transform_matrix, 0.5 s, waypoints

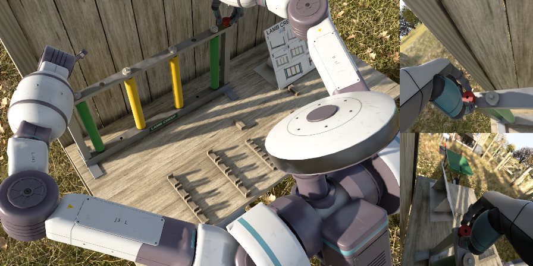R 892 -364 404, 0 0 -100, -54 -84 0, 25, tips 22 30 153, 33 76 154, 8 74 154. L 897 360 405, -1 1 -100, -91 -42 0, 23, tips 24 -34 153, 34 -80 154, 7 -76 153. Base. Camera -99 435 1326, 51 -33 -80, -58 -81 -4
right matrix: 0.840 -0.542 0.002 0.892 -0.542 -0.840 -0.001 -0.364 0.002 -0.001 -1.000 0.404; gripper: 0.025; thumb: 0.022 0.030 0.153; index: 0.033 0.076 0.154; middle: 0.008 0.074 0.154
left matrix: 0.424 -0.906 -0.009 0.897 -0.906 -0.424 0.007 0.360 -0.010 0.005 -1.000 0.405; gripper: 0.023; thumb: 0.024 -0.034 0.153; index: 0.034 -0.080 0.154; middle: 0.007 -0.076 0.153
base: 0.000 0.000 0.000

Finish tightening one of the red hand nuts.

right matrix: 0.840 -0.542 0.001 0.893 -0.542 -0.840 0.001 -0.365 0.001 -0.001 -1.000 0.402; gripper: 0.011; thumb: 0.024 0.063 0.143; index: 0.031 0.059 0.148; middle: 0.008 0.062 0.149
left matrix: 0.247 -0.969 -0.006 0.900 -0.969 -0.247 0.006 0.360 -0.007 0.004 -1.000 0.403; gripper: 0.008; thumb: 0.024 -0.070 0.140; index: 0.031 -0.065 0.149; middle: 0.008 -0.065 0.148
